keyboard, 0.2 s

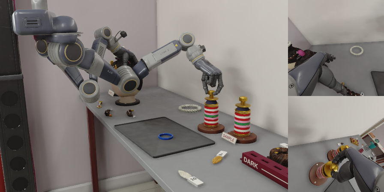R 278 281 1276, 0 100 0, 81 0 -58, 21, tips 13 27 124, 25 62 126, 6 63 125, -10 41 58, -21 40 52. L -64 227 1577, 27 94 -20, -60 0 -80, 96, tips 15 12 123, 21 -106 124, 4 -106 125, -13 -107 122, -28 -104 102. Base. Camera 1209, -1 22 97, 100 3 0

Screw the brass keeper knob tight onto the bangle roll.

R> a1 s1 e19 x15
